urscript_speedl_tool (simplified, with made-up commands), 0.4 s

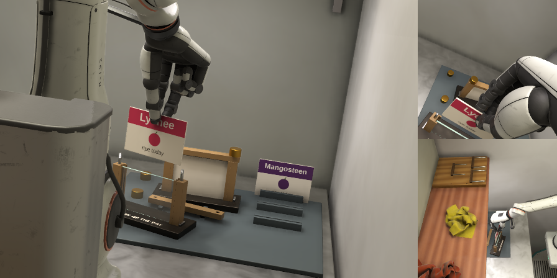R -59 325 1309, -3 100 7, 40 -5 92, 0, tips 22 55 177, 34 75 179, 9 75 178, -14 59 82, -31 59 74. Base. Camera 563, 3 27 96, 99 -12 0

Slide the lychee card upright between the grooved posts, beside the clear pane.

speedl(in_tool([-0.003, 0.000, 0.029, 0.00, 0.02, 0.02]), a=5)
rq_move(255)
set_thumb([0.000, 0.000, 0.000])
set_index([0.000, 0.000, 0.000])
set_middle([0.000, 0.000, 0.000])
set_ring([0.000, 0.000, 0.000])
set_little([0.000, 0.000, 0.000])
set_base([0.000, 0.000, 0.000])
